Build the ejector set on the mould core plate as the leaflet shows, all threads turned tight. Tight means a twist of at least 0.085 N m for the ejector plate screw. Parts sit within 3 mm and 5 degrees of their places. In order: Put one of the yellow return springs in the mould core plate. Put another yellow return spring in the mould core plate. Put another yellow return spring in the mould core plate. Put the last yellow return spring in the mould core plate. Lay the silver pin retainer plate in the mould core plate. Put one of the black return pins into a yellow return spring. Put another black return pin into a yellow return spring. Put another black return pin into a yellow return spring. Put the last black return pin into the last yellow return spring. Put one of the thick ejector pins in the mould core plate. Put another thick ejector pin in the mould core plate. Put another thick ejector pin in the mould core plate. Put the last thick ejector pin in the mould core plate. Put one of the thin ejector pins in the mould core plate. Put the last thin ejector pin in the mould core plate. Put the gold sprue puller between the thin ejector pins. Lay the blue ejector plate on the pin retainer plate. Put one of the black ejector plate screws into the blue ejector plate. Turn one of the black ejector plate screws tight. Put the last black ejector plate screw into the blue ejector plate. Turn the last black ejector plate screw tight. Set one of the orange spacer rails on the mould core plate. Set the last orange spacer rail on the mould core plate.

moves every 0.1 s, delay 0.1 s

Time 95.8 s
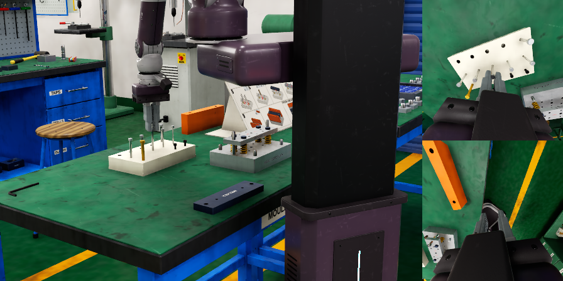C514 R623581700500600501596500473026e611462669 L457598669500600500592500540010e471481638

L504463499
L514474501499504499500
L525486503499510499500
L539492505500515500500
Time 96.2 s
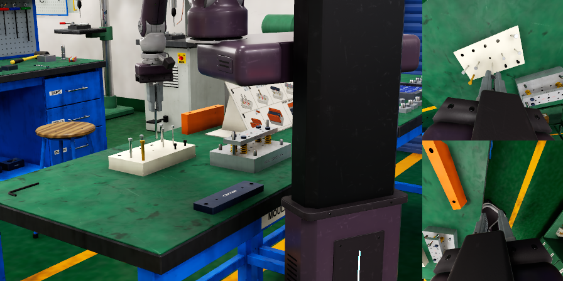C514 R623581700500600501596500473026e611462669 L461585669500600499593500536010e474469635

L550493506500517500500
L555493506500519499500
L556492506500519499500
L555493506500519499500
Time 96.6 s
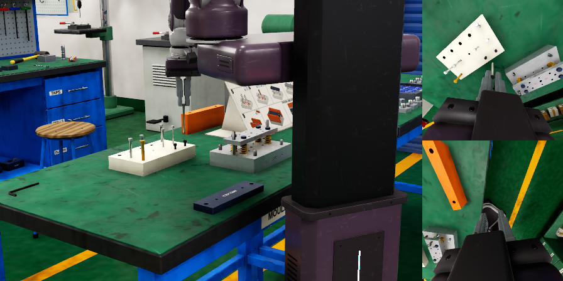C514 R623581700500600501596500473026e611462669 L482582672499600499599501510010e487465637

L555493506500519499500
L555493507500519499500
L555493507500519499500
L555493506500519498500
